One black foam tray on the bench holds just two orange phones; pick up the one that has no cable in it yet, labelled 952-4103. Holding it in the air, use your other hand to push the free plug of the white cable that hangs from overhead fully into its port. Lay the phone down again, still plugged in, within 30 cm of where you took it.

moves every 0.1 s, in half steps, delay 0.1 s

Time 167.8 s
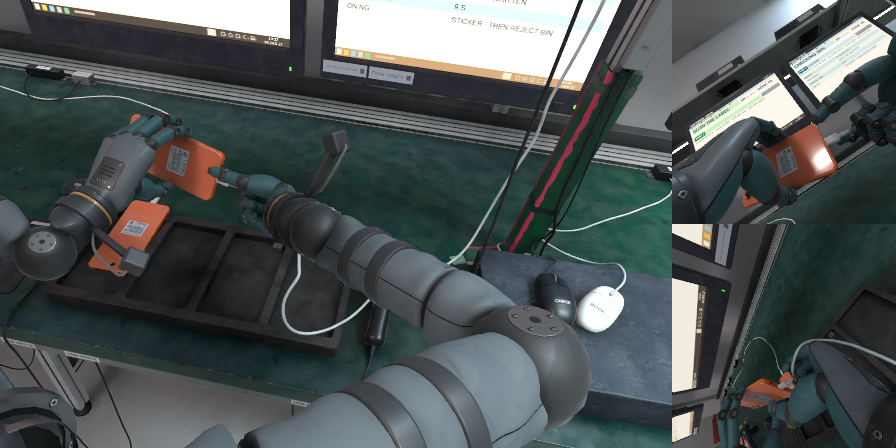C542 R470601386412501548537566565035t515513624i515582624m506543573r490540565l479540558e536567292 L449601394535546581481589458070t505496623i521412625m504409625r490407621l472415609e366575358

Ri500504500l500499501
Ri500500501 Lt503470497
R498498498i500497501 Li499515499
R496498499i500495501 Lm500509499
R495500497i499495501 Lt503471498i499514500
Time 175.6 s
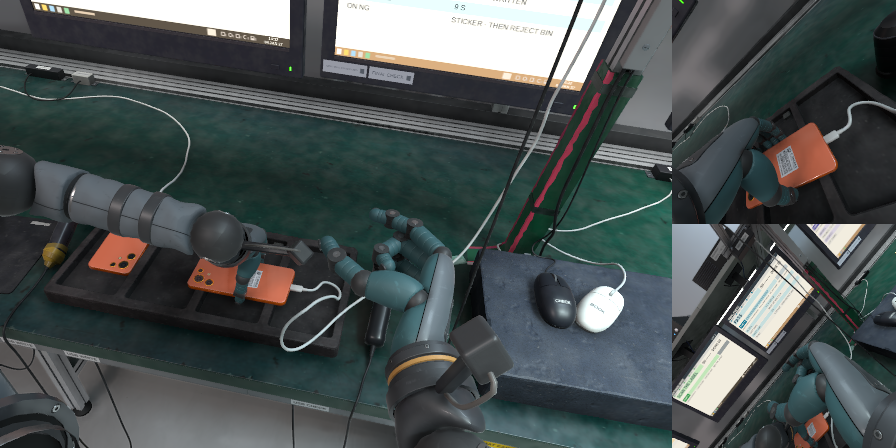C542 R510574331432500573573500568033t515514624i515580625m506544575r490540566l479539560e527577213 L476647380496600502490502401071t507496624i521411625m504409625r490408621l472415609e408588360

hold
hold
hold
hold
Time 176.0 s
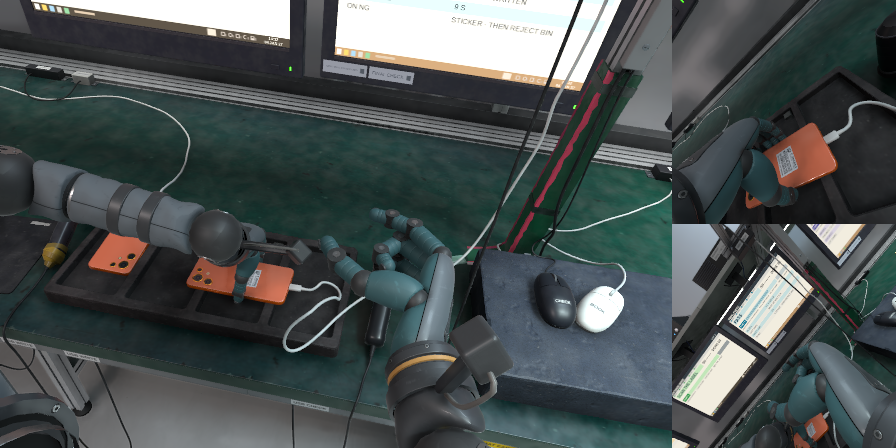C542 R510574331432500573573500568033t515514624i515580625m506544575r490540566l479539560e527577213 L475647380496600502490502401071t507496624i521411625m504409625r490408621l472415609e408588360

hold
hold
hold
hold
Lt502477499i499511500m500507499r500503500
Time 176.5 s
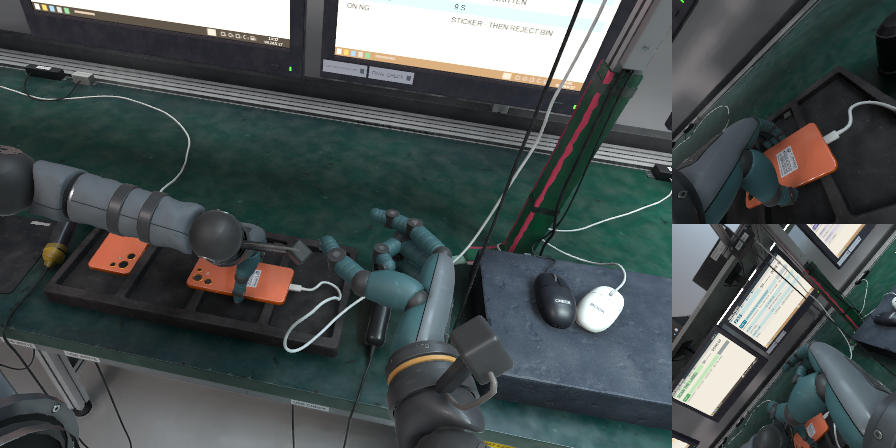C542 R510574331432500573573500568033t515514624i515580625m506544575r490540566l479539560e527577213 L475647380496600503490502401071t507496624i521411625m504409625r490408621l472415609e408588360

Lt500493500i500503500m500502500r500501500
Lt500501500i500499500m500499500r500499500l500499500
Lt500501500i500499500m500499500r500498500l500498500
Lt500501500i500498500m500498500r500498500
Lt500502500i500498500m500497500r500497500
L498500498t502506500i500494500m500494500r500494500l500493498
Lt505508501i500492500m500493500r499493500l500488496
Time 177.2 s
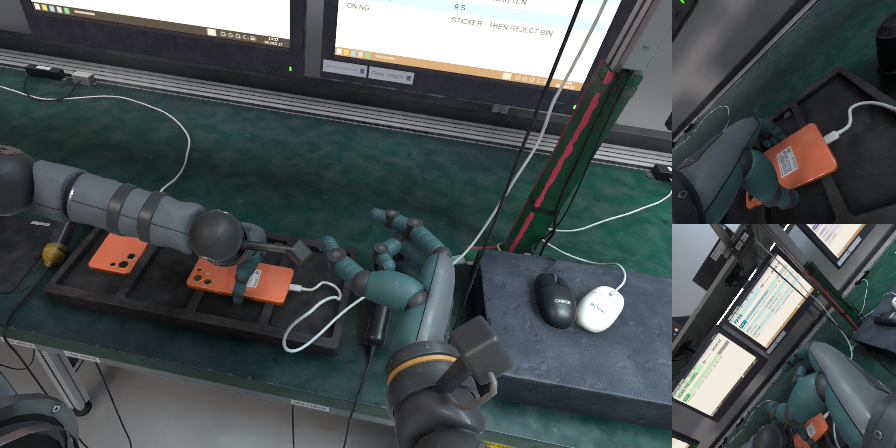C542 R510574331432500573573500568033t515514624i515580625m506544575r490540566l479539560e527577213 L475646380496600503490502401077t507499623i521409625m504407625r490405621l472413609e408588360

Lt506505501m500496500r498497500
Lt505501501
Lt503499500l500498499
Lt502499500
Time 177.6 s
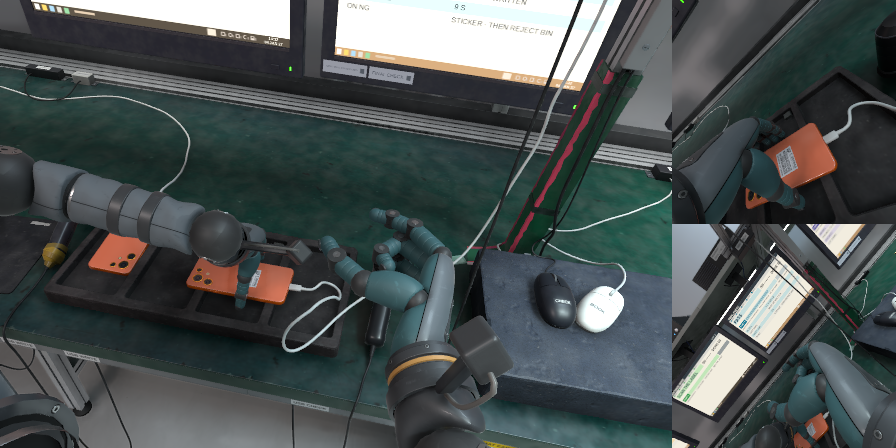C542 R510574331432500573573500568033t515514624i515580625m506544575r490540566l479539560e527577213 L475647380496600503490502401091t513506624i521401625m504401625r488400621l472401605e408588360

hold
hold
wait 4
L498490498
L498480498
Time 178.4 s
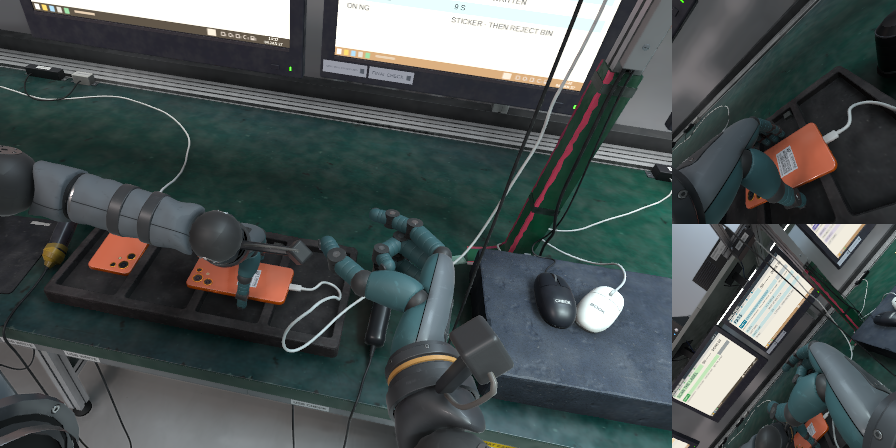C542 R510574331432500573573500568033t515514624i515580625m506544575r490540566l479539560e527577213 L475647380496600503490502401090t514505624i521400625m504401625r488400621l472401605e408588360

L498468498
L498458500e502476510
L494454501
L488452503
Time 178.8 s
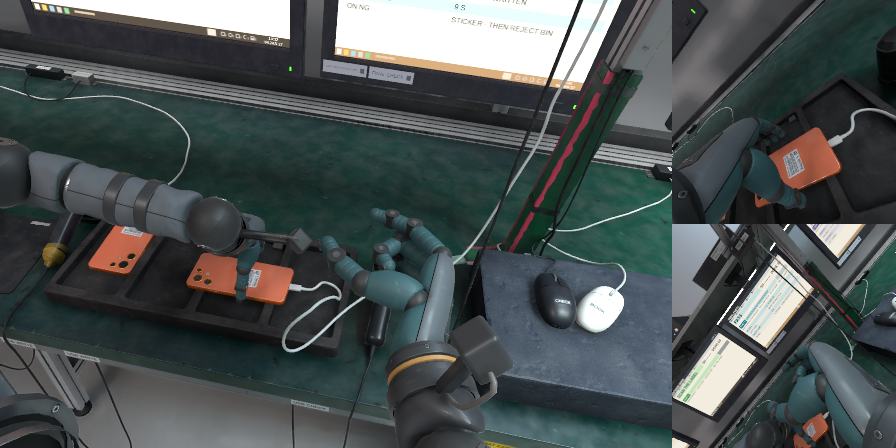C542 R510574331432500573573500568033t515514624i515580625m506544575r490540566l479539560e527576213 L475640380496600503490502401090t514505624i521400625m504401625r488400621l472401605e407585362

L475444506
L463438510
L458436514498498500500
L456434514
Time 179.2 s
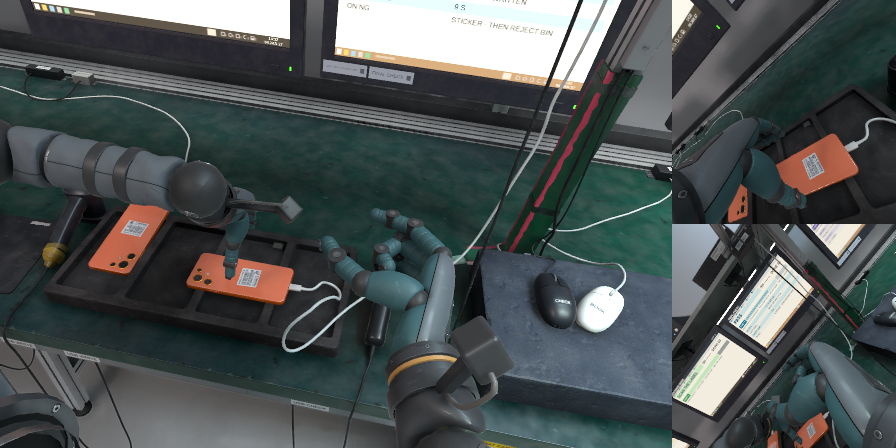C542 R510574331432500573573500568033t515514624i515580625m506544575r490540566l479539560e527576213 L472630381496600503490502401090t514505624i521400625m504401625r488400621l472401605e402579364

L456434514500500500500e461462511
L458438514e463462508
L467450510
L477466505
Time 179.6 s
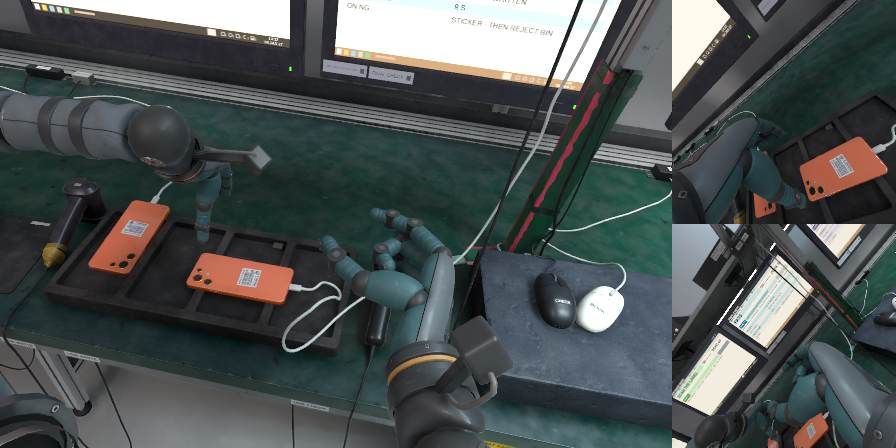C542 R510574331432500573573500568033t515514624i515580625m506544575r490540566l479539560e527577213 L461614385496600502490502400090t514505624i521400625m504401625r488400621l472401605e394572367

L486482503
hold
hold
hold
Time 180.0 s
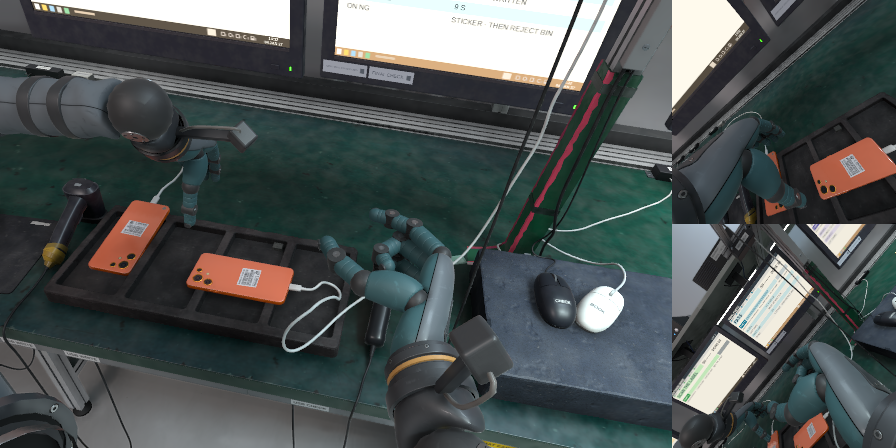C542 R510574331432500573573500568033t515514624i515580625m506544575r490540566l479539560e527576213 L458609386496600502490502400090t514505624i521400625m504401625r488400621l472401605e391569367

hold
hold
hold
hold
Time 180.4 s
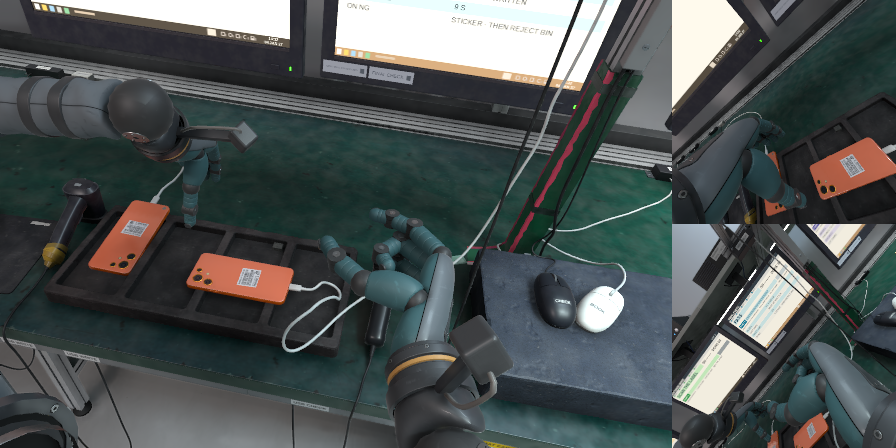C542 R510574331432500573573500568033t515514624i515580625m506544575r490540566l479539560e527576213 L459609386496600502490502400090t514505624i521400625m504401625r488400621l472401605e391569367

hold
L498498498
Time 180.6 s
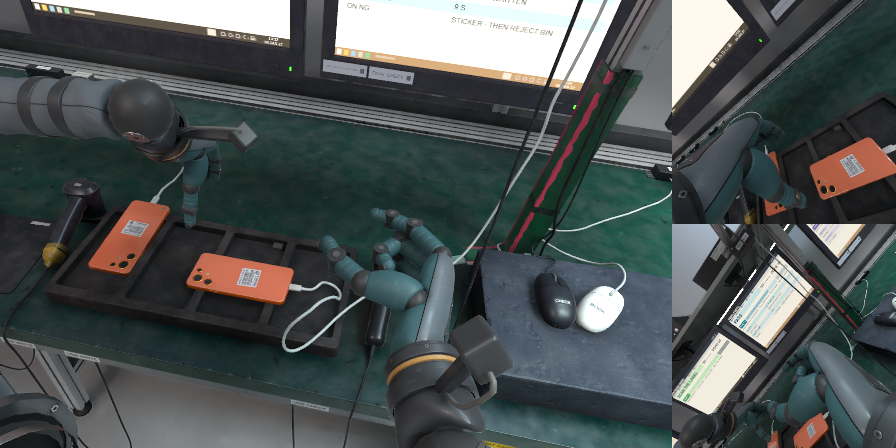C542 R510574331432500573573500568033t515514624i515580625m506544575r490540566l479539560e527576213 L459609386496600502490502400090t514505624i521400625m504401625r488400621l472401605e391569367

done
